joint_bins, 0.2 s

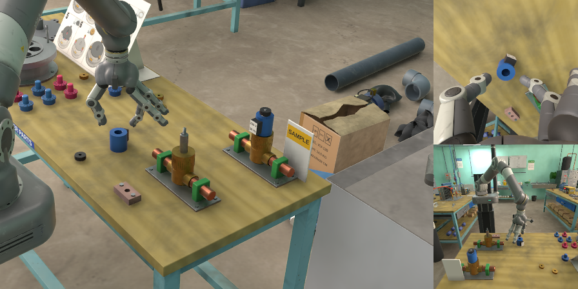R joints -39 54 -10 79 -4 56 53, 610 351 95, 0 0 -100, 74 -67 0, 60, tips 0 -42 176, 30 125 157, 0 41 178, -30 124 158. Torso joints 874. Camera -273 -842 932, 62 58 -52, 71 -70 7

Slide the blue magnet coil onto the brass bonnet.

128 128 128 128 128 128 128 101 128 128 128 128 128 128 128 128 128 128 127 128 128
